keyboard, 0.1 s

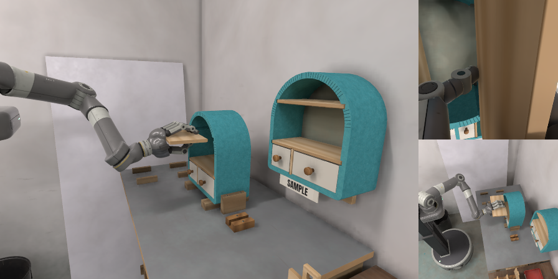R -74 180 915, 83 -21 51, -17 -98 -12, 7, tips 0 -25 174, 30 5 176, 0 5 176, -30 6 177. Base. Camera 466, 0 22 98, 100 -1 0

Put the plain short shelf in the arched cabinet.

> d2 w1 x7
